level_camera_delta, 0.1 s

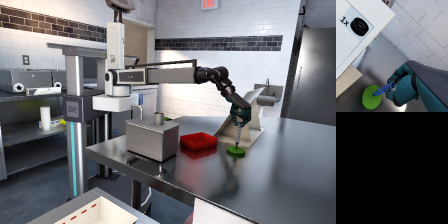R 325 227 870, 0 100 0, 87 0 -49, 10, tips 15 35 122, 23 61 122, 6 59 123, -8 29 68, -16 30 59. Base. Camera 1241, 1 22 98, 100 -6 0

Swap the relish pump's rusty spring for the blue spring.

R486454497501503501490t500507498i499497499m500496498r500500497l500500499 B500500500
